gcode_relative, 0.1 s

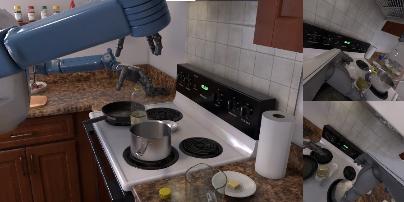R 603 -11 425, 0 0 -100, 100 0 0, 136, tips 21 -15 175, 30 148 177, 6 149 178, -18 150 173, -40 147 146. L 669 240 195, -20 -85 -48, -97 24 -3, 136, tips 21 16 175, 30 -149 177, 6 -149 178, -18 -150 173, -40 -147 146. Camera 240 -1120 615, 34 88 -33, 93 -36 0

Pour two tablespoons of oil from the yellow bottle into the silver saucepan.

T2 G91 G1 X1.1 Y-3.9 Z-3.3 A-1.8 B0.6 C0.7 S136.3
